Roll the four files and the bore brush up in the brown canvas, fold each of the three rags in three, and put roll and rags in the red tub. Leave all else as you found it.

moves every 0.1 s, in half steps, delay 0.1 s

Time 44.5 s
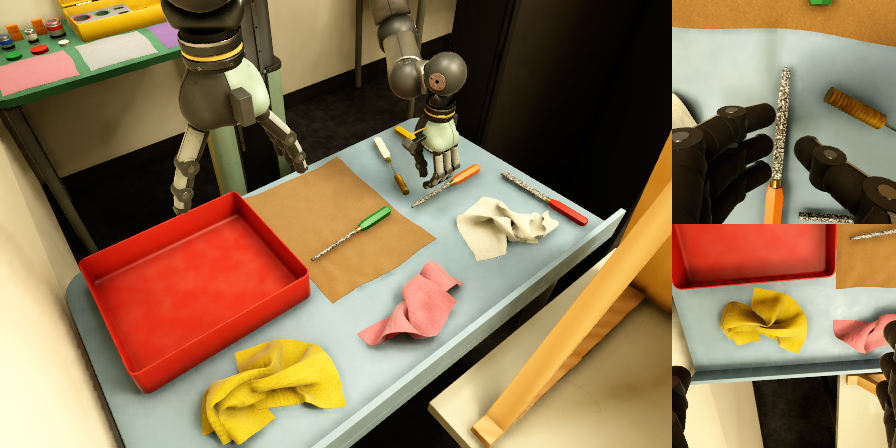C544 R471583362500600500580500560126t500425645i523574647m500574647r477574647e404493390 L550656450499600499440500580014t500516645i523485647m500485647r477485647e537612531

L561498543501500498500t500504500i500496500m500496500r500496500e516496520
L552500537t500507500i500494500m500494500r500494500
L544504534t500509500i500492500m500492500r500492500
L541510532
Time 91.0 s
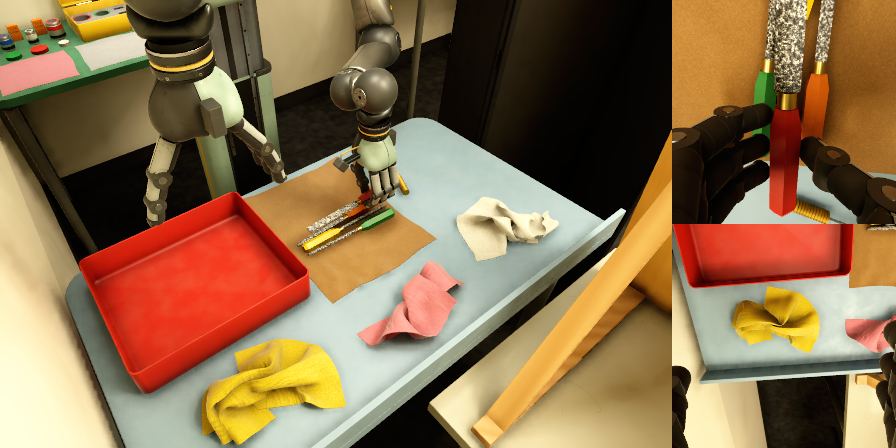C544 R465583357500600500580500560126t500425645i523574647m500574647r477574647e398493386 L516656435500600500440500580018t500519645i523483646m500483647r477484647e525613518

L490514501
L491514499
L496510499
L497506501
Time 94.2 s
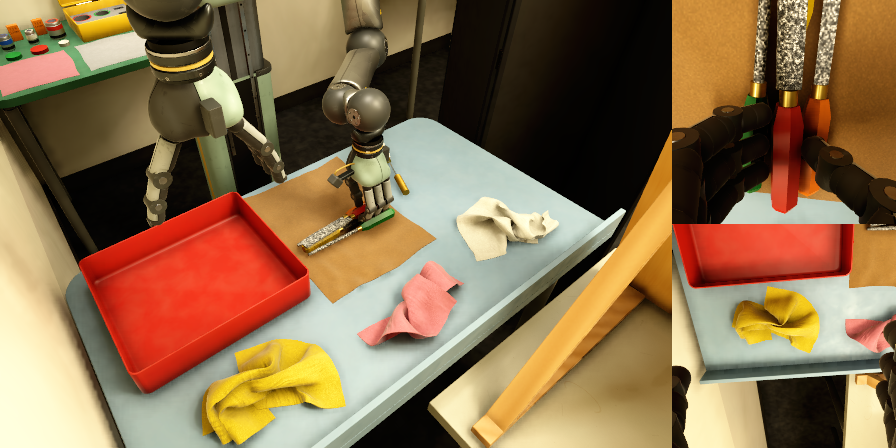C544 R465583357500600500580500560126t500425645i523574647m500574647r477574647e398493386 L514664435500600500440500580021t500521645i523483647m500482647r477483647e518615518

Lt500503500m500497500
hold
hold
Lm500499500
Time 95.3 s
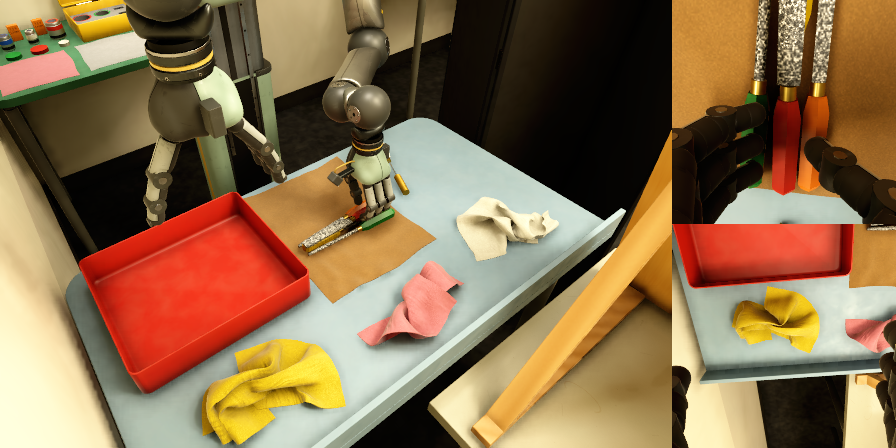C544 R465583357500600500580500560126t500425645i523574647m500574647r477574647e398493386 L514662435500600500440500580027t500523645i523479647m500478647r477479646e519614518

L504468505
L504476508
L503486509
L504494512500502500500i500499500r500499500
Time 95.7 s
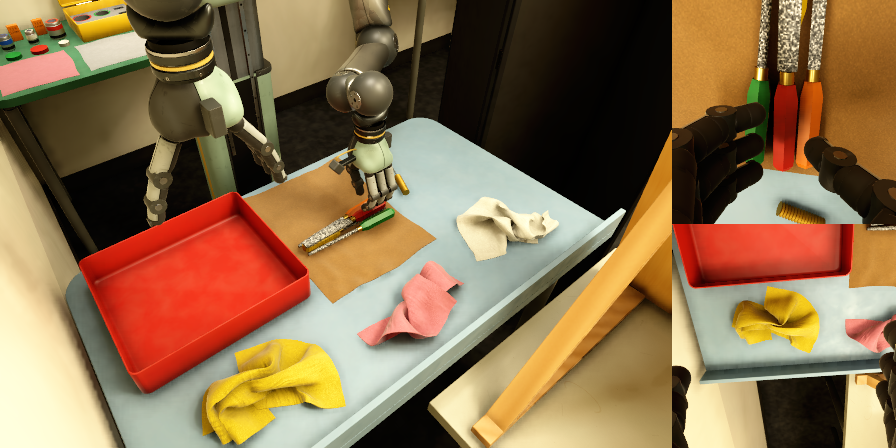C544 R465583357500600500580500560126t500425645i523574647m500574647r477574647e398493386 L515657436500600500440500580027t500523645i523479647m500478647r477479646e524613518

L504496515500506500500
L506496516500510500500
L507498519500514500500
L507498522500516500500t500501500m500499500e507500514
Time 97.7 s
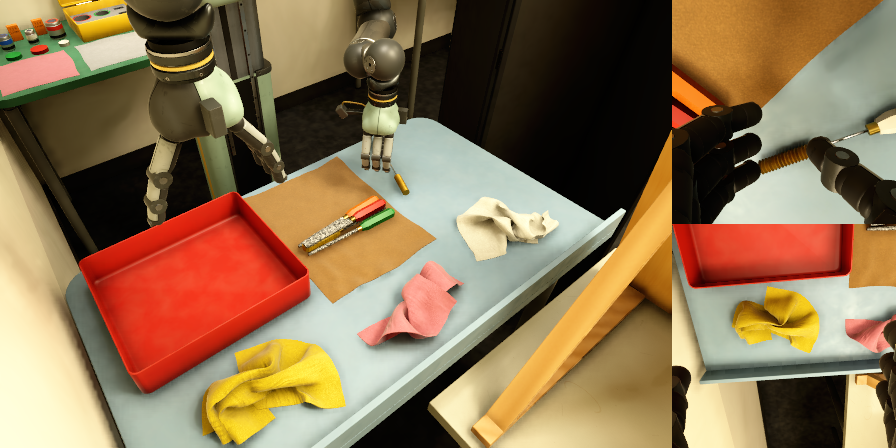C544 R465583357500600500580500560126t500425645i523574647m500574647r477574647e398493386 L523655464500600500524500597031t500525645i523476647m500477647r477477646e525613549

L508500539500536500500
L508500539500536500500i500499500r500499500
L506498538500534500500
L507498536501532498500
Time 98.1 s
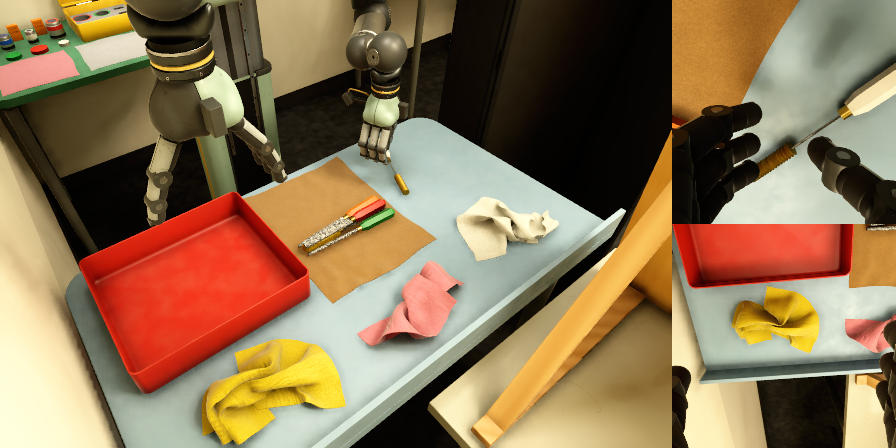C544 R465583357500600500580500560126t500425645i523574647m500574647r477574647e398493386 L525655473499600500552501585032t500526645i523476647m500476647r477476646e523611558

L507500536501532498500
L506500535500532500500t500501500m500499500
L507500533500530500500
L505500532500528500500
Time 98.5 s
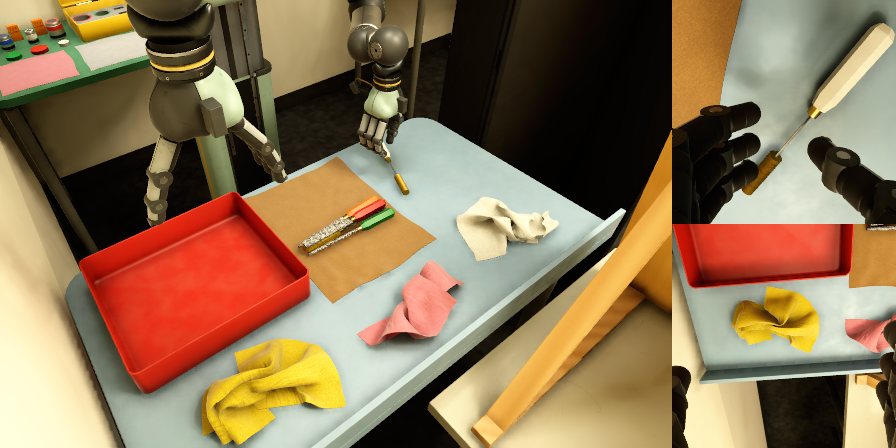C544 R465583357500600500580500560126t500425645i523574647m500574647r477574647e398493386 L526655481499600500572500570032t500526645i523475647m500476647r477475647e519610565

L505504532500528500500e490492527
L504510534501530498500
L507516536501532498500
L505522537500532500500
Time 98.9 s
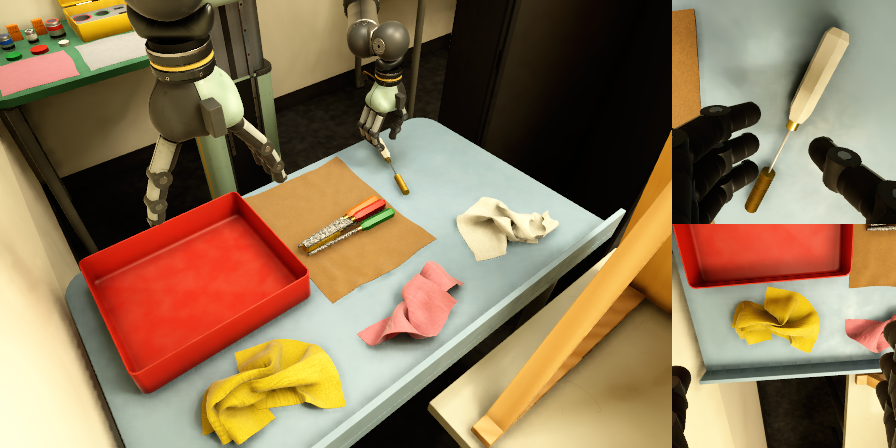C544 R465583357500600500580500560126t500425645i523574647m500574647r477574647e398493386 L528656487500600500585500552034t500526645i523475647m500475647r477475647e516608572

L503524535500528500500
L503522531498526499500
L503518524498520499500
L502514516501514498500
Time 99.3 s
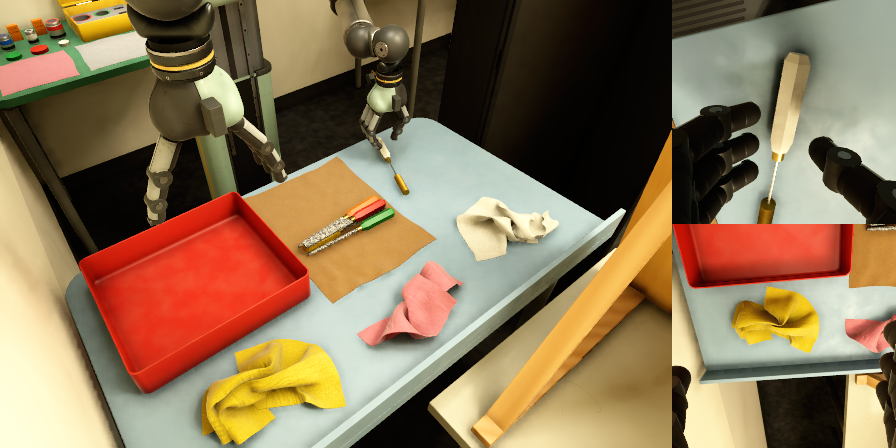C544 R465583357500600500580500560126t500425645i523574647m500574647r477574647e398493386 L529660494499600500594500534034t500526645i523475647m500475647r477475647e505606577

hold
L499502504
L501500503
hold
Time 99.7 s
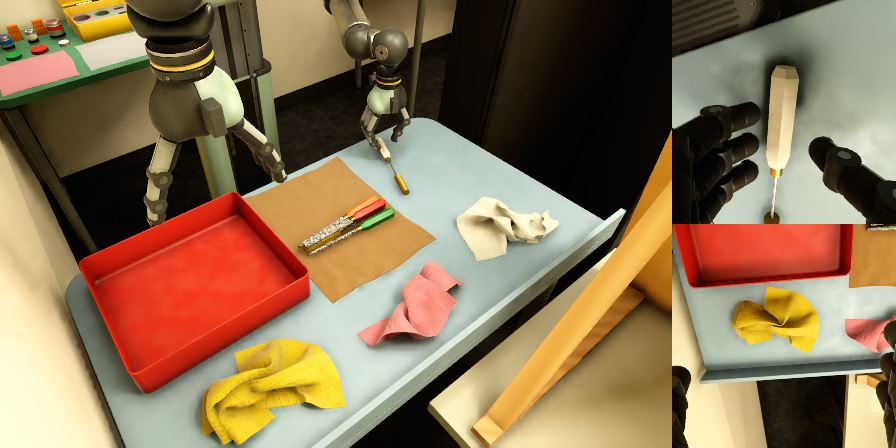C544 R465583357500600500580500560126t500425645i523574647m500574647r477574647e399493386 L529663496500600500597500526034t500526645i523475647m500475647r477475647e503606578

L499500502
L498508499
L497516498500502500500
L498522496
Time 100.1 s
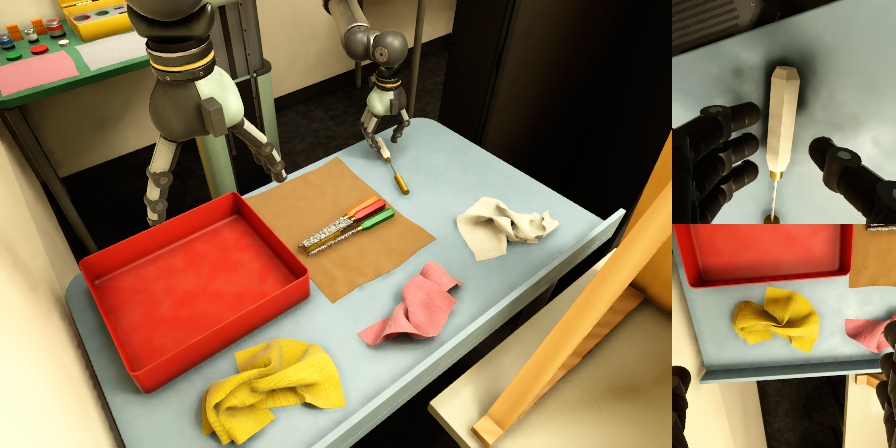C544 R465583357500600500580500560126t500425645i523574647m500574647r477574647e399493386 L529664496500600500597500526034t500526645i523475647m500475647r477475647e502606578

L498524499
L498520499
L499514502
L499508502
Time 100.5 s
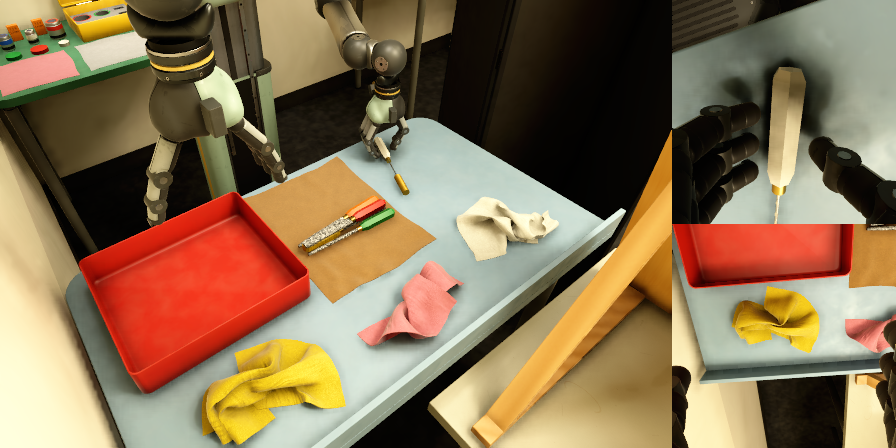C544 R465583357500600500580500560126t500425645i523574647m500574647r477574647e399493386 L529668495500600500597500525034t500526645i523475647m500475647r477475647e498607575

L501508503
hold
L499502502
L499502502
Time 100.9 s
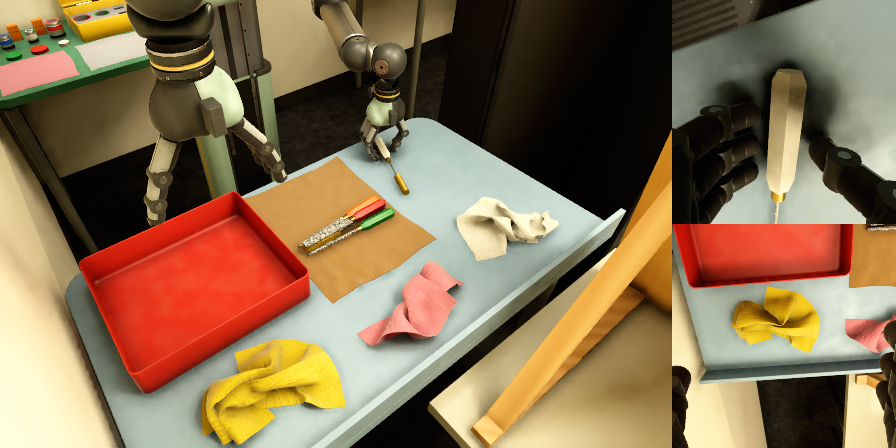C544 R465583357500600500580500560126t500425645i523574647m500574647r477574647e399493386 L529670495500600500597500525033t500527645i523476647m500475647r477475647e496607574

hold
Li500499500m500499500
Lt500500499
Lt500497500i500502500m500502500r500502500
Lt500494500i500505500m500505500r500505500
Lt500495500
Lt500495500i500505500m500505500r500505500
Lt500495500i500505500m500505500r500505500
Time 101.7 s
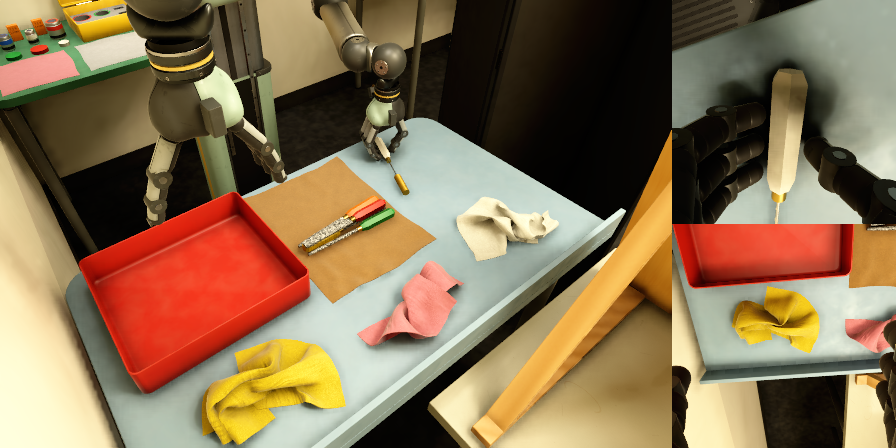C544 R465583357500600500580500560126t500425645i523574647m500574647r477574647e399493386 L529670495500600500597500525027t500523645i523479647m500479647r477479647e496607574

Lt500495500i500505500m500505500r500505500
Lt500495500i500505500m500505500r500505500
L499502502499502502500t500498500i500501500m500501500r500501500
Lt500494498i500502499m500502499r500502499
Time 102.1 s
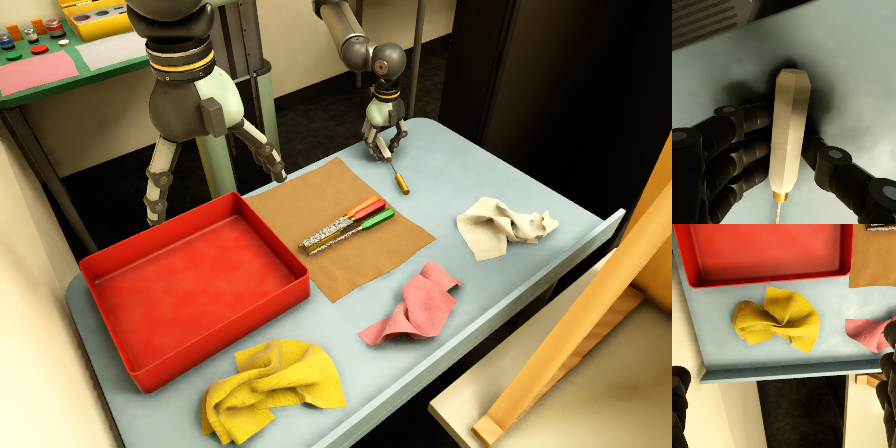C544 R465583357500600500580500560126t500425645i523574647m500574647r477574647e399493386 L529670495500600500597500525020t500520646i523483647m500483647r477483647e496607574

Lt500490496i500504498m500504498r500504498
L499502502500500500500t500488495i500505498m500505498r500506498
Lm500505498
Li500506498m500506498r500506498
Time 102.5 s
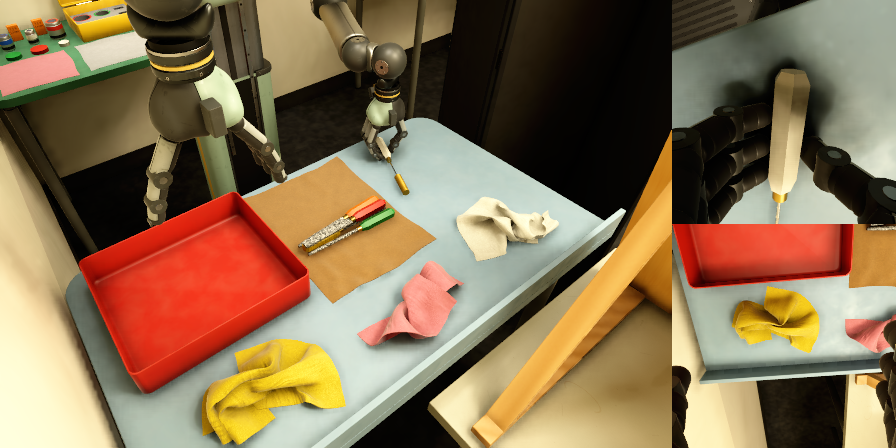C544 R465583357500600500580500560126t500425645i523574647m500574647r477574647e399493386 L529670495500600500597500525019t500519645i523483646m500483646r477483647e495607574

hold
hold
R499494502 L499496502
R499482502e503484499 L499484502e503486495
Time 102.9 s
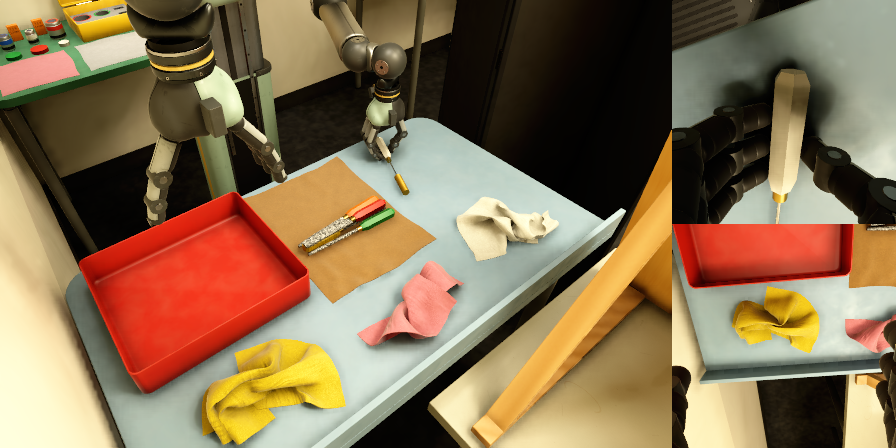C544 R465583357500600500580500560126t500425645i523574647m500574647r477574647e399493386 L529670495500600500597500525018t500519645i523484646m500483646r477483646e495607574

R501464503e503466499 L500466500e503468495
R501450503e503456499 L501452503e506456499
R499444504e502454501 L501446503e512456503
R499450504e502456501 L499450502e507458500
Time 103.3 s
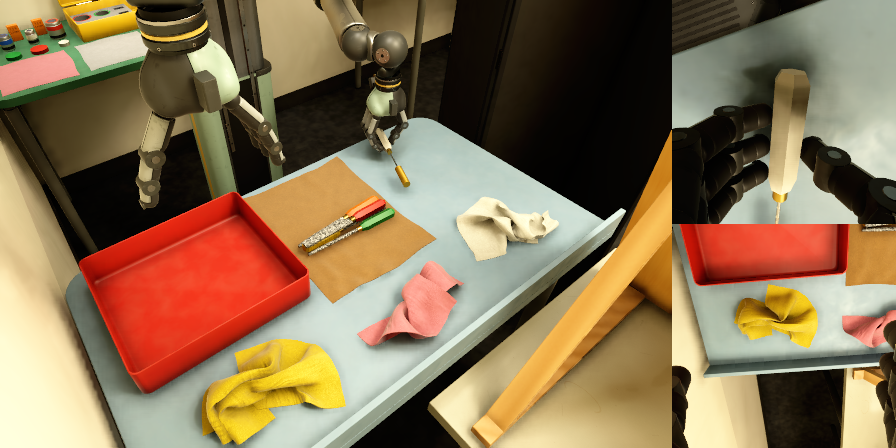C544 R465575357500600500580500560126t500425645i523574647m500574647r477574647e398487386 L529662495500600500597500525018t500519645i523484646m500483646r477483646e496601574

R499456504e503458499 L499456502e501460498
R499460502e503460499 L499460502e498460496
R499468502e504462498 L502468501e488462492
R499484502e504478498 L502484501e485476490
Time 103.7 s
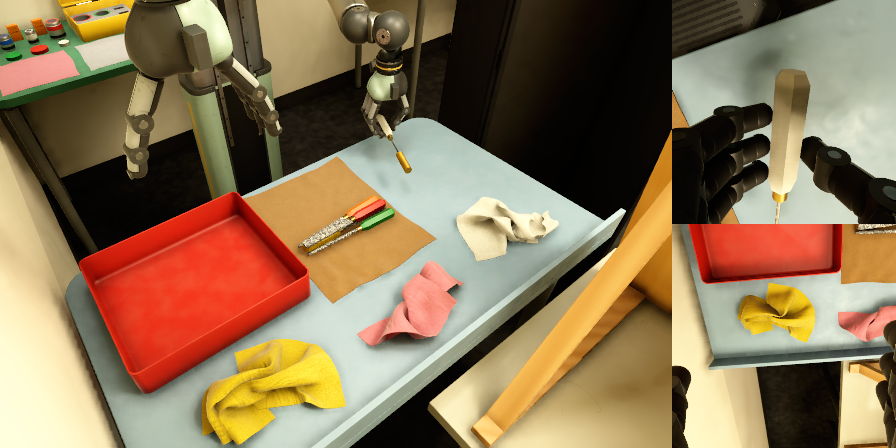C544 R465565357500600500580500560126t500425645i523574647m500574647r477574647e398477386 L529653495500600500597500524018t500519645i523484646m500483646r477483646e497592575

hold
hold
R501496503 L499498502
hold
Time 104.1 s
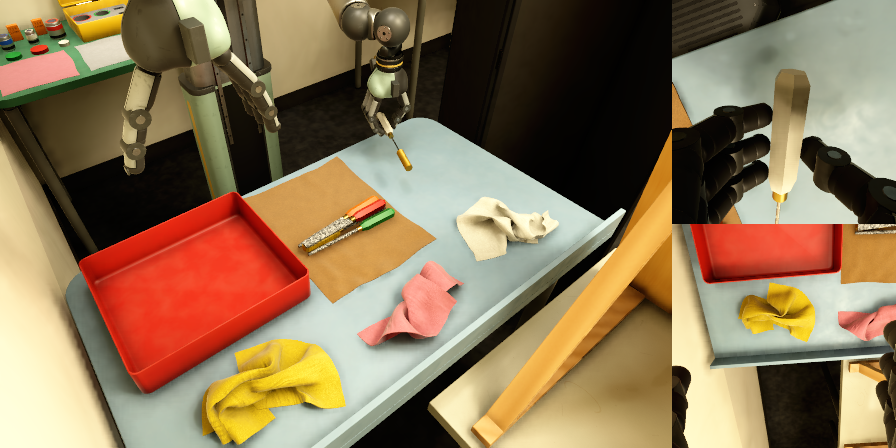C544 R465565357500600500580500560126t500425645i523574647m500574647r477574647e399474386 L529652495500600500597500525018t500519645i523484646m500483646r477483646e495589574

hold
L499498502500498500500
L497498498500496500500
L496498492498492499500
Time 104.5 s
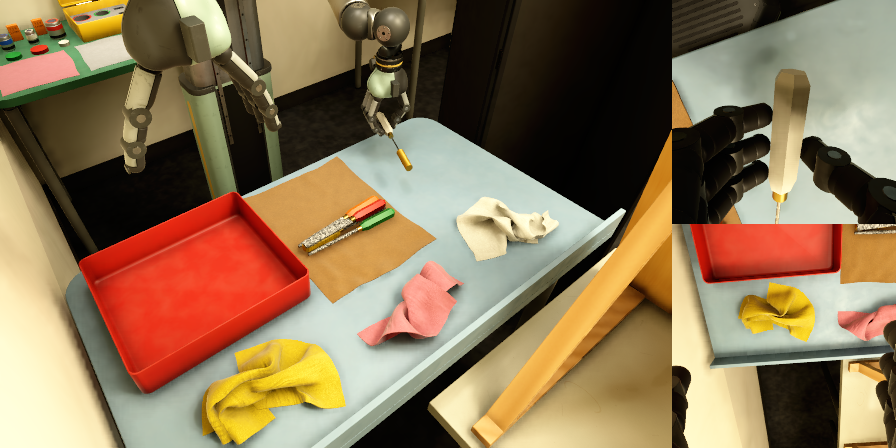C544 R465565357500600500580500560126t500425645i523574647m500574647r477574647e399474386 L529652495500600500597500525018t500519645i523484646m500483646r477483646e495589574

L493498488498488499500
L492498483498486499500
L491498477497482498500
L488498475496478499500
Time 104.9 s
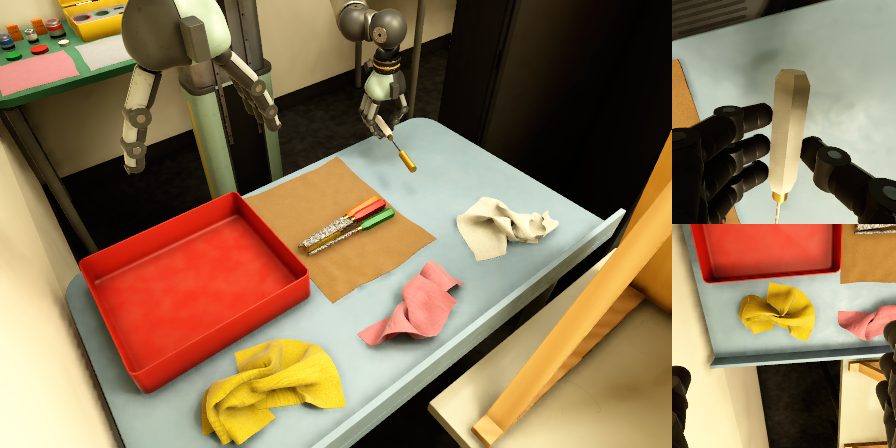C544 R465565357500600500580500560126t500425645i523574647m500574647r477574647e399474386 L527652492501600499594499534018t500519645i523484646m500483646r477483646e499589573

L487496472496476499500
L484496470496472499500
L483498467496470499500
L481498463496470499500
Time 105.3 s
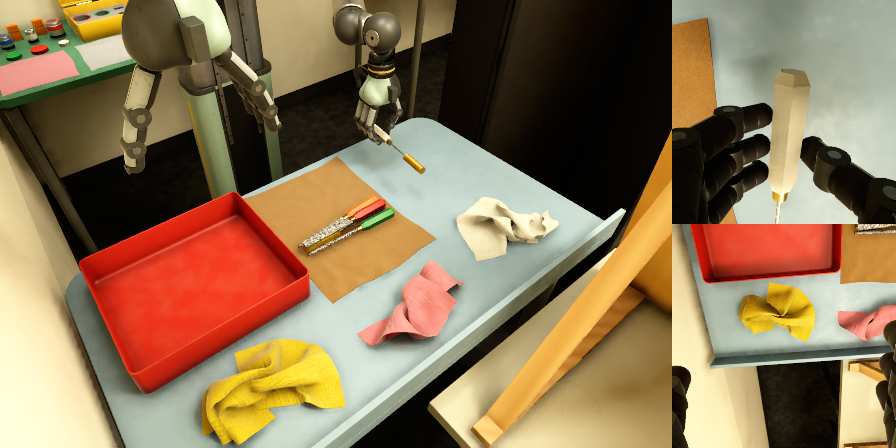C544 R465565357500600500580500560126t500425645i523574647m500574647r477574647e399474386 L525651486502600497587500550018t500519645i523484646m500483646r477483646e505591570

L482496462494470498500
L482496462494466498500
L480496461493466500500
L479496460493466500500
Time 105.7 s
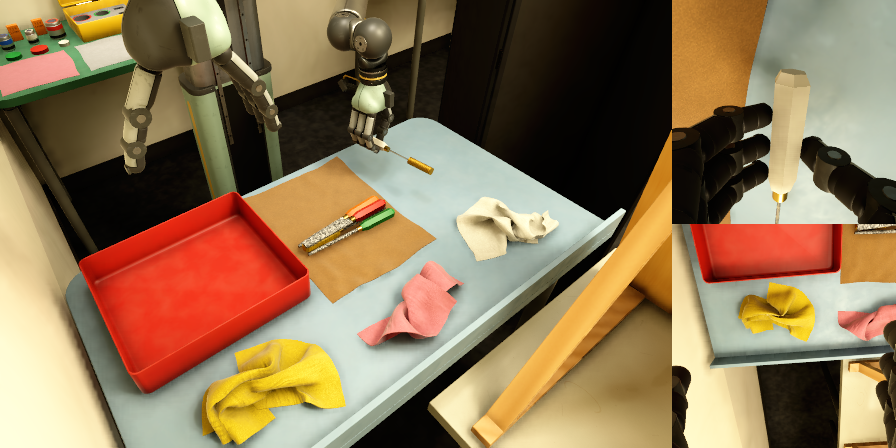C544 R465565357500600500580500560126t500425645i523574647m500574647r477574647e399474386 L520651476505600494570501571018t500519645i523484646m500483646r477483646e513592565

L477498458494466501500
L480498461494466501500
L479496460493466500500
L478496461493468500500
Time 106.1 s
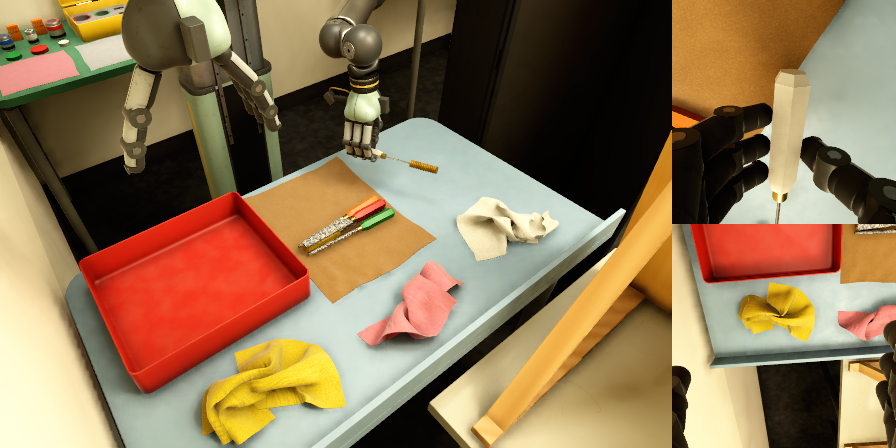C544 R465565357500600500580500560126t500425645i523574647m500574647r477574647e398474386 L516651467507599491549504587018t500519645i523484646m500483646r477483646e519594556

L479496462493470500500
L480496465492472502500
L480498468493472503500
L480498468493472503500e503504452
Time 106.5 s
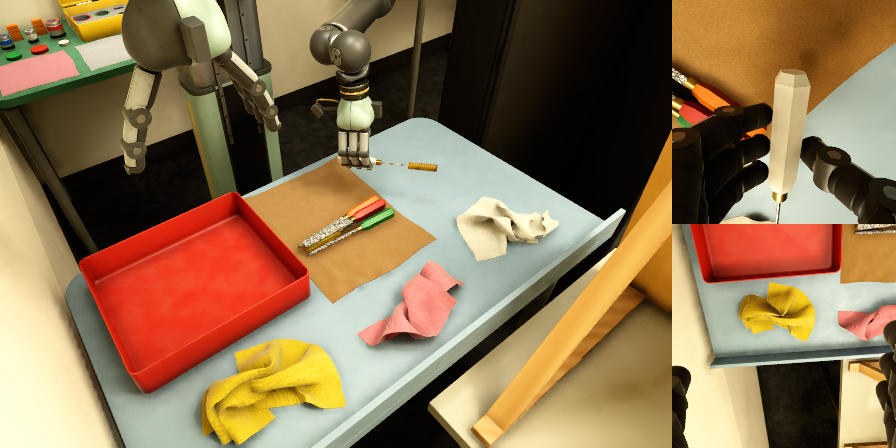C544 R465565357500600500580500560126t500425645i523574647m500574647r477574647e398474386 L512651458509599488528509596018t500519645i523484646m500483646r477483646e523595547

L482498466493474500500e506502451
L480498465493472500500
L477500466492470502500
L475500465492470502500
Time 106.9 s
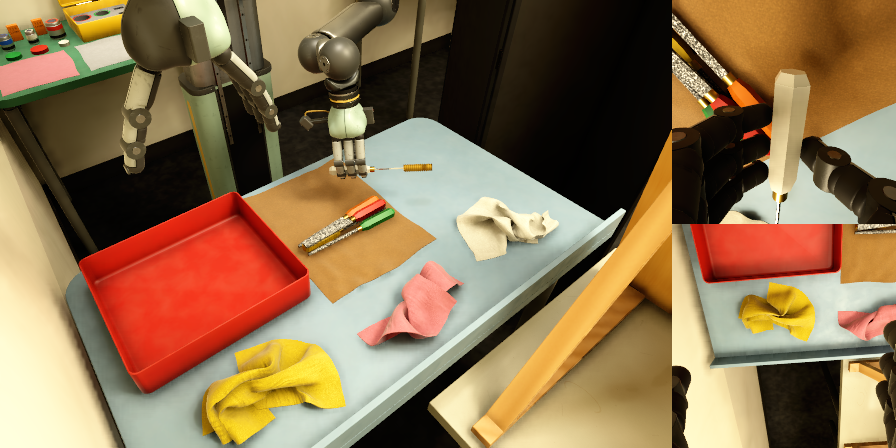C544 R465565357500600500580500560126t500425645i523574647m500574647r477574647e398474386 L507651450511598485507514599018t500519645i523484646m500483646r477483646e524596537

L477500463492470502500
L478500461491470503500
L474500463489470502500e473504472
L474500463489470502500e479502474
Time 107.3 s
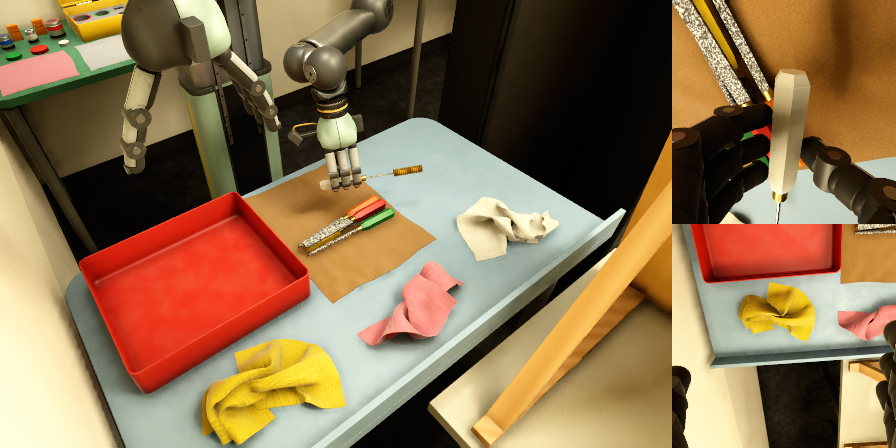C544 R465565357500600500580500560126t500425645i523574647m500574647r477574647e398474386 L502652441513597482483520596018t500519645i523484646m500483646r477483646e520597528

L477502463491470503500e471502471
L477504466491472503500e462502470
L478502468491474503500e462500475
L478502471492478502500e466500480
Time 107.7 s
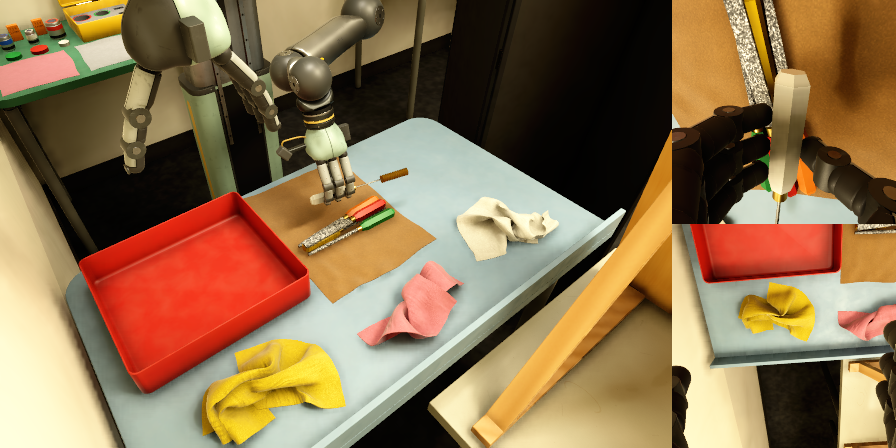C544 R465565357500600500580500560126t500425645i523574647m500574647r477574647e398474386 L498652434516596479465526590018t500519645i523484646m500483646r477483646e515597522

L480504472492480502500e466500482
L484504477493482503500e464500486
L485504483493486503500
L484504487494490501500
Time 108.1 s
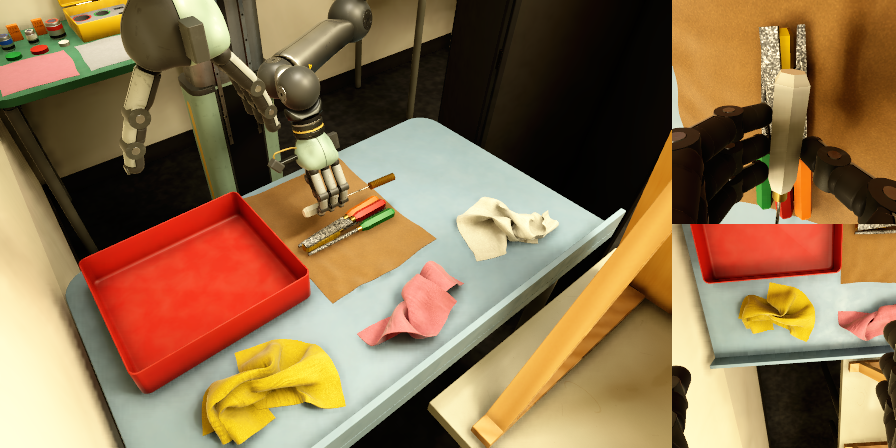C544 R464565357500600500580500560126t500425645i523574647m500574647r477574647e398474386 L493654427518595476449530581018t500519645i523484646m500483646r477483646e508597517

L488506490497494501500
L491510492
L492516494
L494518498
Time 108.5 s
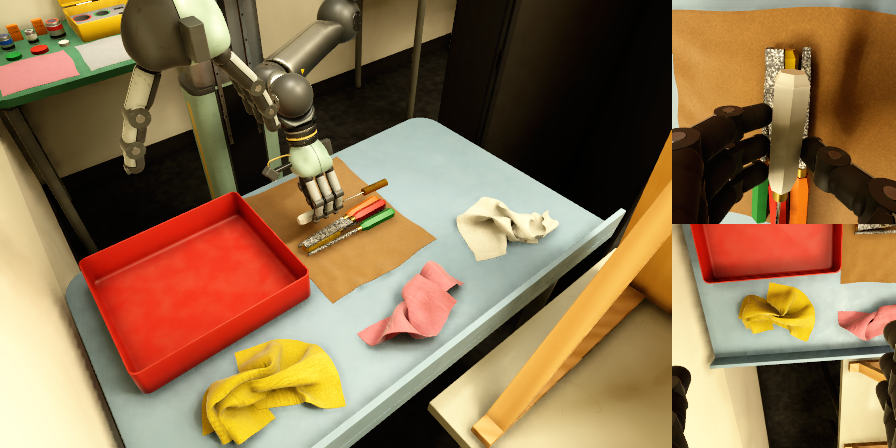C544 R465565357500600500580500560126t500425645i523574647m500574647r477574647e398474386 L490656424518595476446531578018t500519645i523484646m500483646r477483646e502597516

L494514501
L498508503
hold
hold
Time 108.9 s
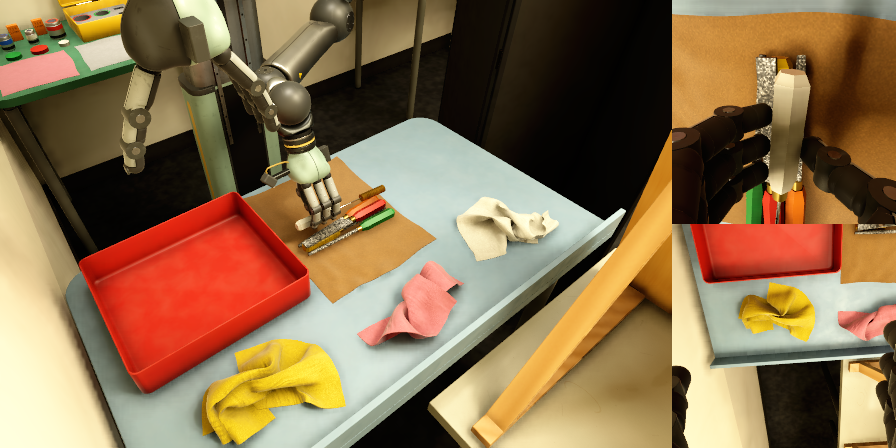C544 R464565357500600500580500560126t500425645i523574647m500574647r477574647e398474386 L489659424518595475446531578018t500519645i523484646m500483646r477483646e498597518

hold
hold
L501500503
L501504503
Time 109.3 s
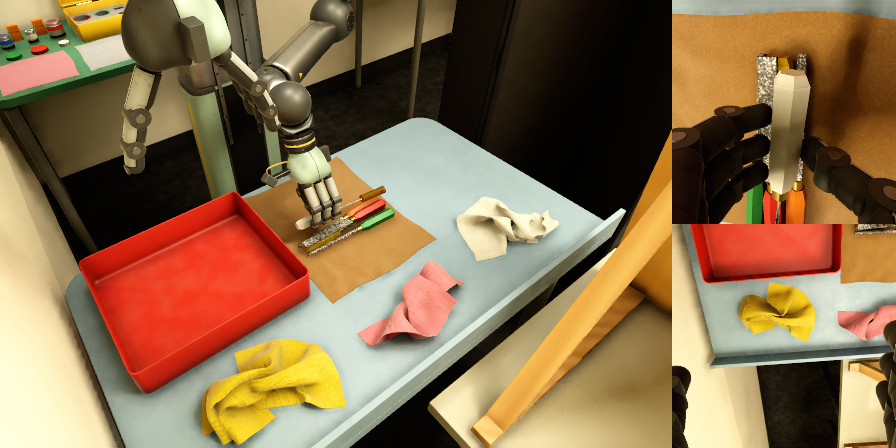C544 R465565357500600500580500560126t500425645i523574647m500574647r477574647e398474386 L490659424518595475446531578018t500519645i523484646m500483646r477483646e498597518

L500508500
L499512502
L499514502
L499514502
